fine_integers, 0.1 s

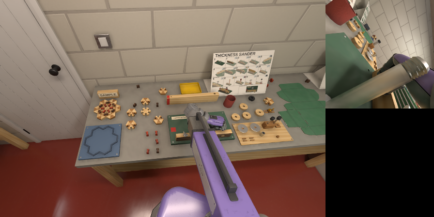R 551 15 46, -19 -53 -82, 33 -83 46, 0, tips 16 34 122, 16 63 122, 6 33 78, -8 30 70, -17 31 62. Base. Camera 26 197 829, 57 20 -80, 33 -94 0
55051,1534,4638,25560,3632,-3771,0,1559,3381,12171,1616,6254,12232,646,3331,7750,-805,2952,7039,-1692,3097,6214,0,0,0

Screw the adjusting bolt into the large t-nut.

54970,1425,4539,25934,3799,-3932,10,1559,3281,12171,1616,6354,12232,646,3232,7595,-806,2838,6919,-1680,3100,6095,-6,11,0
